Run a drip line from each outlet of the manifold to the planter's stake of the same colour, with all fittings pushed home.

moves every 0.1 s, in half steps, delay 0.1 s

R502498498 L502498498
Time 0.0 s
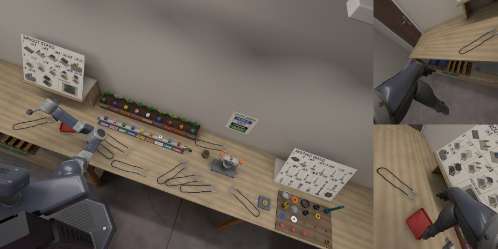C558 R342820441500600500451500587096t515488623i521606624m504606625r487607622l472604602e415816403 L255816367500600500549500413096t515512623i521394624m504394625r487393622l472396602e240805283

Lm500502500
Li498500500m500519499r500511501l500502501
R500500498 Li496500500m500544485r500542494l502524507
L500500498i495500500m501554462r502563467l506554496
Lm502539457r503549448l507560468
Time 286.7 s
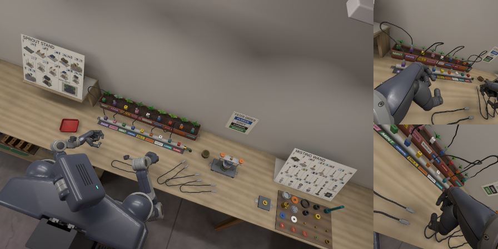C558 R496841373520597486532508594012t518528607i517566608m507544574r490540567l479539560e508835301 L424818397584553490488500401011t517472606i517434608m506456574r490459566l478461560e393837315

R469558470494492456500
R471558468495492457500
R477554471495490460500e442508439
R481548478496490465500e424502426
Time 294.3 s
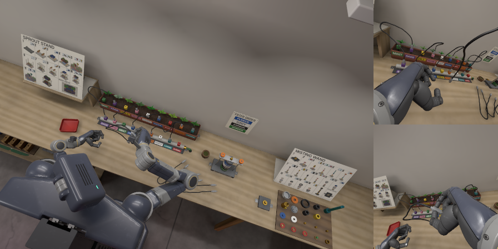C558 R474760383434563541552499585002t518534606i518557608m507545562r490544555l478542550e548784335 L424818397584553490488500401011t517472606i517434608m506456574r490459566l478461560e393837314

hold
hold
hold
hold
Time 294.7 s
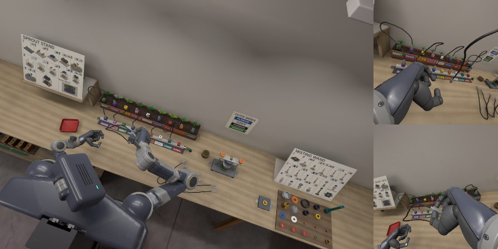C558 R474760383434563541552499585002t518534606i518557608m507545562r490543556l478542550e548784335 L424818397584553490488500401011t517472606i517434608m506456574r490459566l478461560e393837314

hold
hold
hold
hold
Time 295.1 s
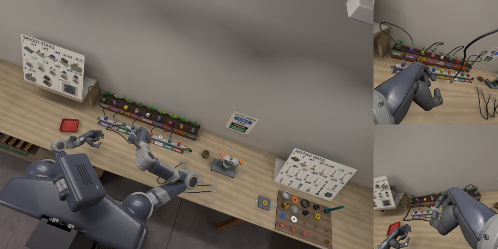C558 R474760383434563541552499585002t518534606i518557608m507545562r490543556l478542550e548784335 L424818397584553490488500401011t517472606i517434608m506456574r490459566l478461560e393837314

hold
hold
hold
hold
hold
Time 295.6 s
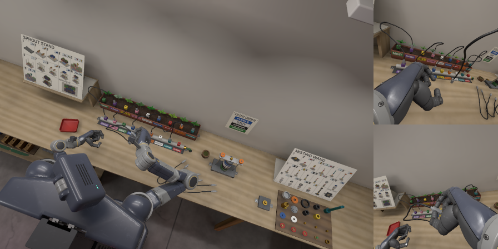C558 R474760383434563541552499585002t518534606i518557608m507545562r490543556l478542550e548784335 L424818397584553490488500401011t517472606i517434608m506456574r490459566l478461560e393837314

hold
hold
L500500498t500501500i500499500
Rt501512494i503488492 L510504502500502498500t499505501i499496500
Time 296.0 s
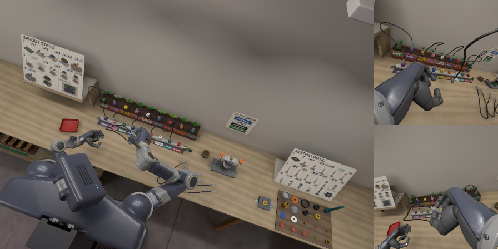C558 R474760383434563541552499585002t518534606i518557608m507545562r490543556l478542550e548784335 L424818397584553490488500401012t517472606i517434608m506456574r490459566l478461560e393837314

L522512504499504494500
L539522509500508490500t500503500
L554532516500510486500i500499500
L563542521501510482500
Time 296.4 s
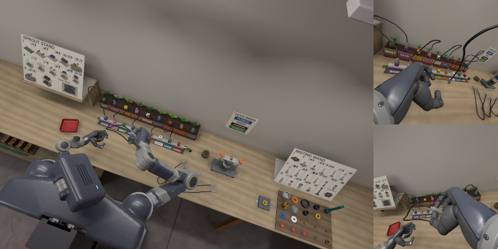C558 R474760383434563541552499585002t518534606i518557608m507545562r490543556l478542550e548784335 L433823399587547485483501402018t517476606i517430608m506456574r490459566l478461560e393837313

L567548524503510480500
L569548524505510481500
L569546524505510481500
L570538518505508485500
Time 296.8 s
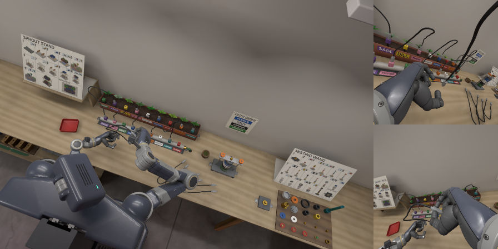C558 R474760383434563541552499585002t518534606i518557608m507545562r490543556l478542550e548784335 L447832404591535479476506403018t517476606i517430608m506456574r490459566l478461560e392837314

L569526512504504489500
L556514504
L537504498501500496500
R498498498 L517498497
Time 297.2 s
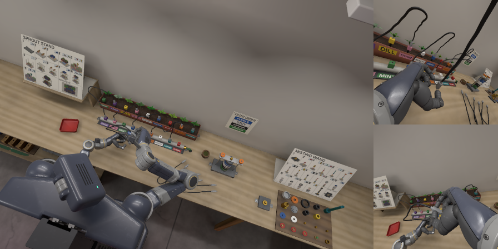C558 R474761383434563541552499585002t518534606i518557608m507545562r490543556l478542550e548784335 L460837406593529477473510404018t517476606i517430608m506456574r490459566l478461560e390837317

hold
hold
hold
hold
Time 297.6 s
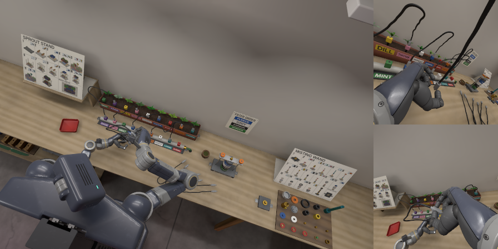C558 R474760383434563541552499585002t518534606i518557608m507545562r490543556l478542550e548784335 L462837406593528477473510404018t517476606i517430608m506456574r490459566l478461560e390837318

hold
hold
hold
hold
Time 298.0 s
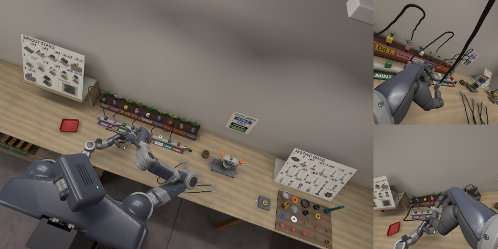C558 R474760383434563541552499585002t518534606i518557608m507545562r490543556l478542550e548784335 L462837406593528477473510404018t517476606i517430608m506456574r490459566l478461560e390837318

hold
L507496495t500498500i500503500
L512496492t500495500i500505500
L509498494i501505500
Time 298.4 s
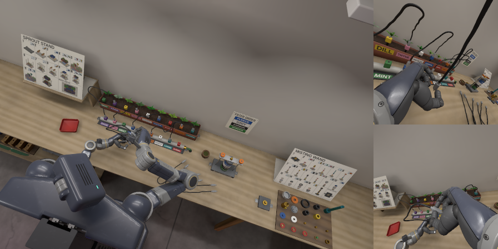C558 R474760383434563541552499585002t518534606i518557608m507545562r490543556l478542550e548784335 L463836405593528477473510404016t517475606i517431608m506456574r490459566l478461560e390837318

Li501505500
Li500505500
Lt500499500i500505500
Lt500498500i500506500
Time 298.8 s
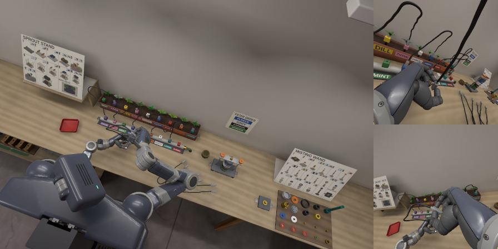C558 R474760383434563541552499585002t518534606i518557608m507545562r490543556l478542550e548784335 L463836405593528477473510404009t517471606i518437608m506456574r490459566l478461560e390837317

Lt500496500i501506500
Lt500496500i501506500
hold
Lt501495497i501506496m500500499r500500499l501500499
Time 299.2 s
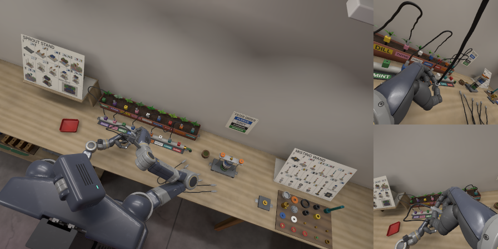C558 R474760383434563541552499585002t518534606i518557608m507545562r490543556l478542550e548784335 L463836405593528477473510404003t517468607i519443609m506456574r490459566l478461560e390837317

Lt502488493i503512491m500500497r500500497l501500497
Lt502483490i503516488
Lt502484491m500500497r500500497l501500497
R500504500499496504500 L498492498t502483491i504518488m500500497r500500497
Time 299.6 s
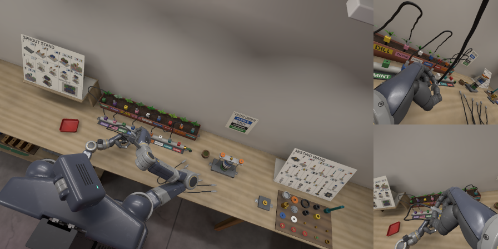C558 R474760383434563541552499585002t518534606i518557608m507545562r490543556l478542550e548784335 L463836405593528477473510404001t518466606i519444608m506456572r490459563l479461557e390837317

R501510506498492510500 L498480500m500500497l500500498
R503518517497484518500 L498464502500500502500m500500497r500500497l500500498
R507528528497476528500 L496444501500502502500
R511534543498472536500 L493430503496504501500m500500497r500499497l500499498
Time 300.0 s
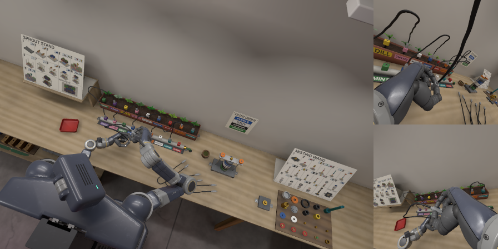C558 R474764387421554531541508591002t518534606i518557608m507545562r490543556l478542550e546798328 L463829405593529476473509404001t518466606i519443608m506456567r490460559l479461554e390838319

R512536557499472538500t500513493i503486490l500500501 L491422505494506501500
R513538567502474537500 L489418506492508501500m500500497r500499498l500499498
R512538571504476535500t501516491i504484488 L488418508489508502500
R510544569508480534500t502518490i504482486 L489418506489508504500
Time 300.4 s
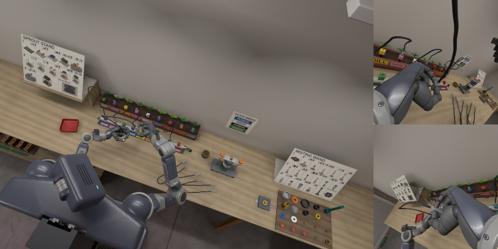C558 R476771399406532515520516597002t518534606i519557608m507545562r490543556l478542551e538813322 L461814406591529471468504405001t518466606i519443608m506456564r490459557l478459552e389837327

R509552563511486530500t502521488i505480484 L487416504491506505500m500499499r500499499l500499499
R506564546514496527500t503523486i506478482e456542476 L488416500491504505500
R501574527514504523500t502522486 L488418498493502505500
R495584503515512519500t503522486 L489418494495498507500
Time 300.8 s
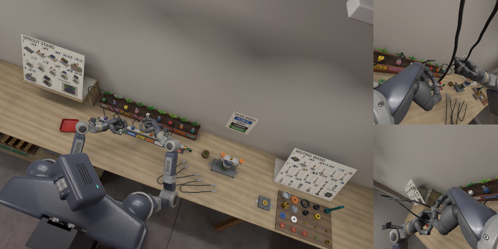C558 R478783411401508508509510599001t518535606i518557608m507545562r490543556l478542551e528822318 L459796407589530465465496407001t518466606i519443608m506455563r490458556l478458551e388834343

R489590484516520515500t503525483i506476479 L490418488496494510500e488468569
R487590467514526511500t503522486i506478482 L491422482498488510500
R485588457513532506500t503525484i506476480 L494428479502484513500
R485584457510536504500t502521487i505479483r500501499l501500499 L496432475505482515500
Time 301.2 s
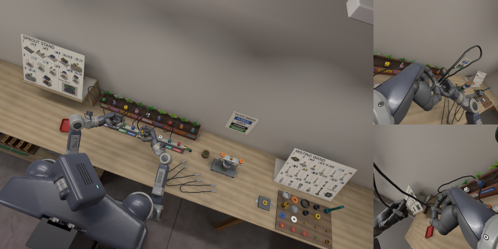C558 R476802408403496524524501597001t518535606i518557608m507545562r490543556l478542551e509835302 L457779405589536471472491404001t518466606i519444608m506455563r490458556l478458551e386828358

R483578458505540505500t501517491i504482487m500501498r500501498l500501498 L499436473507478516500
R484572465503542505500t500512494i503486490 L500442476509476516500
R488564474502542502500t501511495i503487491m500500499 L500446480511478516500
R491548484500534502500m500499501r500500501l501499501 L500458486510484514500
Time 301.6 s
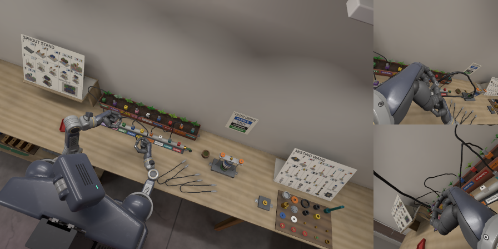C558 R473819401416492553553499585002t518535606i519557608m507546561r490544554l477543549e482836280 L456766401587548488489495401001t518466606i519444608m506455563r490458556l478458551e387817373

R493530493498524502500 L499472492507488507500
R497516495498514502500 L501484494504494503500
L501492496502498502500
R500500498
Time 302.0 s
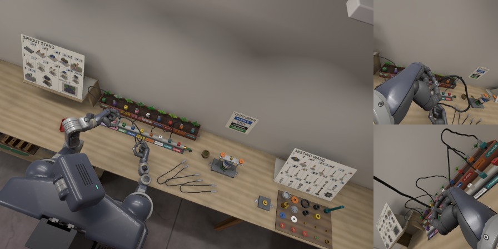C558 R473825400425491566566500575002t518534607i518557608m507545562r490544556l478542550e472833272 L456760400585553497497499400001t518466606i519444608m506455563r490458556l478458551e389808381

hold
hold
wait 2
L503500496
hold
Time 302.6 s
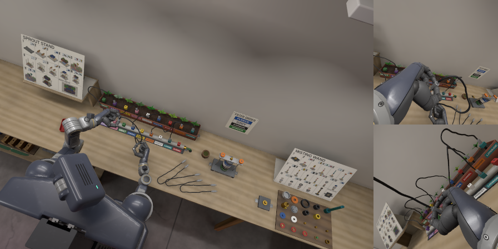C558 R473825400425491566566500575002t518534607i518557608m507545562r490544556l478542550e472833272 L456760400584554497497499400001t518466606i519444608m506455563r490458556l478458551e389807382

hold
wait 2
Rt500508496i502491494
Rt500502499i501497498
Rt500499500i500501500
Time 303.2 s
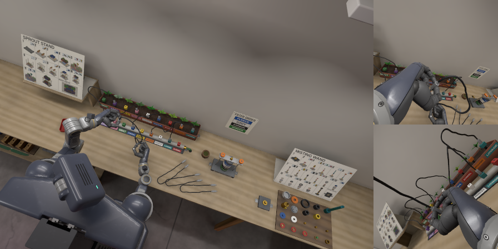C558 R473825400425491566566500575002t518534607i518557608m507545562r490544556l478542550e472833272 L456761400584554497497499400001t518466606i519444608m506455563r490458556l478458551e389807381

Rt500498500i499502500
Rt500496500i499503500
Rt500495500i499505499m500500501
Ri499507499m500499505r500499502l500499503
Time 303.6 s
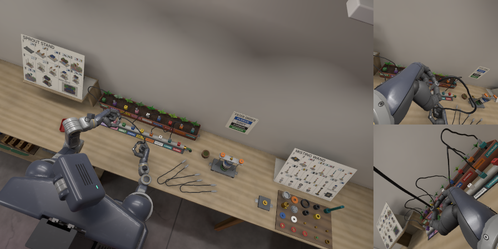C558 R473825400425491566566500575007t518531607i518560608m507545562r490544556l478542550e472833272 L456761400584554497497499400001t518466606i519444608m506455563r490458556l478458551e389807381

Rm500500507r500498506 Lt501484492i504518487r499499499
Rm500500506r500496506l501498506
Rm500500506r500498506l500499503
Rm500499505r500501503l501498503
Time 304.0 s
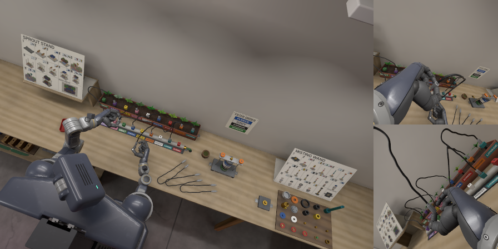C558 R473825400425491566566500575012t518528607i517566608m507544570r490540562l478540556e472833272 L456761400584554497497499400001t517466606i519444608m506455563r490457556l478458551e389807381

Rr500501503l501499503
R501500496r500500502
R503504492m499500501
R510508490r500499501l500500501
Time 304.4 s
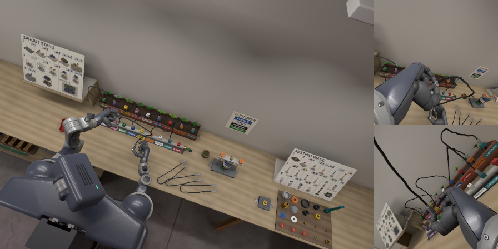C558 R473825400425491566566500575012t518528607i517566608m507544573r490541565l479539558e472832272 L456761400584554497497499400001t517466606i519444608m506455563r489457556l478458551e389807381

R517516483m500500501
R524524478
R527524476
R524520478
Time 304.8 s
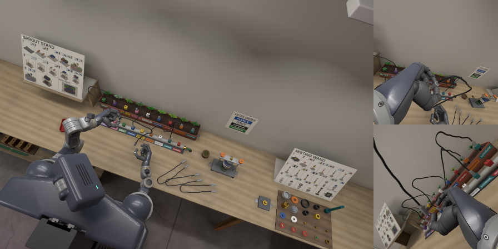C558 R477830396425491566566500575012t518528607i517566608m506543574r490540566l479539559e469831271 L456761400584554497497499400001t517466606i519444608m506455563r489457556l478458551e389807381

R513512486
hold
hold
hold
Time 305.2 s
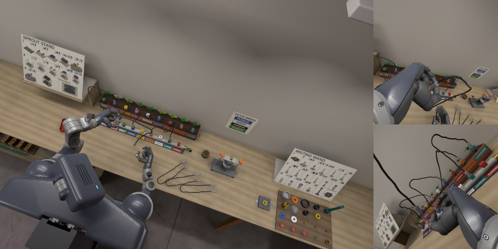C558 R479832394425491566566500575012t518528607i517566608m506543574r490540566l479539559e467831271 L456761400584554497497499400001t517466606i519444608m506455563r489457556l478458551e389807381

hold
hold
hold
hold
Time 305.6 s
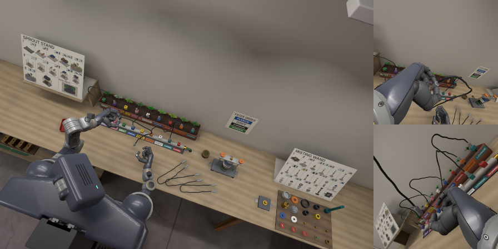C558 R479832394425491566566500575012t518528607i517566608m506543574r490540566l479539559e467831271 L456761400584554497497499400001t517466606i519444608m506455563r489457556l478458551e389807381

hold
hold
hold
R498498500496498497500t499496500i499504500
